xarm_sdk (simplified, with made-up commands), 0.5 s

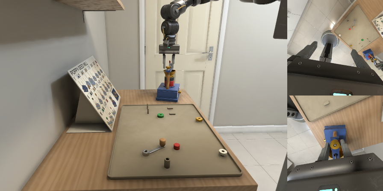R 212 -657 1067, 0 0 -100, 81 -59 0, 35. L 454 -49 1431, 0 0 -100, 0 -100 0, 110. Base. Camera 876 193 1275, -48 -81 -34, -86 51 -1
right.set_servo_cartesian([212.3, -657.3, 1067.4, 180.0, 0.1, 53.6])
right.set_gripper_position(272)
left.set_servo_cartesian([454.4, -49.4, 1431.4, -180.0, 0.0, 0.1])
left.set_gripper_position(850)
base.move(0.0, 0.0, 0.0)

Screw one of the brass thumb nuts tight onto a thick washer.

right.set_servo_cartesian([212.7, -656.8, 1067.8, 180.0, 0.1, 64.8])
right.set_gripper_position(171)
left.set_servo_cartesian([454.5, -49.2, 1431.4, -179.9, 0.0, 0.0])
base.move(-0.2, 0.0, 0.0)
